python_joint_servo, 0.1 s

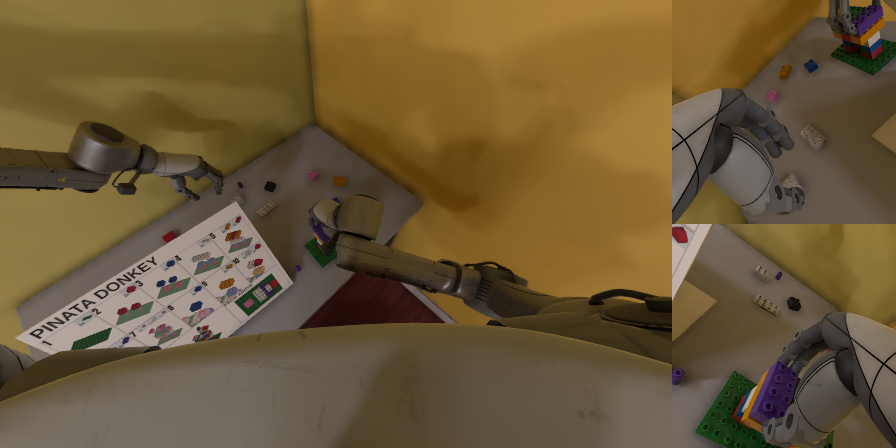R joints 20 23 -61 128 7 -84 40, 441 8 108, 0 1 -100, 82 57 0, 57, tips 13 15 134, 26 88 135, 7 88 135, -11 46 61. L joints 79 79 -120 99 -19 21 88, 557 329 169, 0 0 -100, -44 90 0, 42, tips 14 -22 134, 26 -80 135, 7 -80 135, -11 -43 71. Torso joints 791. Base. Camera 121 -3 712, 49 -4 -87, -7 -100 0
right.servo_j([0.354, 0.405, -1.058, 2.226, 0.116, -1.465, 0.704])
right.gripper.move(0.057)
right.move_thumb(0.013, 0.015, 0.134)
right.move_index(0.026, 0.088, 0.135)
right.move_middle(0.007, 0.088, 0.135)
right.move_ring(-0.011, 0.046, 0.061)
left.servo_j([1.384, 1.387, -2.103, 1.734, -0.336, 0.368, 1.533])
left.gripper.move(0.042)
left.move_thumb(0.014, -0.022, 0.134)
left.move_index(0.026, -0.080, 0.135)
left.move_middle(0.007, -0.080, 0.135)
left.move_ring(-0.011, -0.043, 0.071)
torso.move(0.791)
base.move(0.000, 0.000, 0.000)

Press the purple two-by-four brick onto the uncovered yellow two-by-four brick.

right.servo_j([0.350, 0.406, -1.059, 2.219, 0.112, -1.454, 0.702])
right.gripper.move(0.042)
right.move_thumb(0.014, 0.044, 0.128)
right.move_index(0.025, 0.074, 0.134)
right.move_middle(0.006, 0.074, 0.132)
right.move_ring(-0.011, 0.046, 0.060)
left.servo_j([1.384, 1.386, -2.102, 1.733, -0.335, 0.369, 1.533])
left.move_thumb(0.014, -0.021, 0.134)
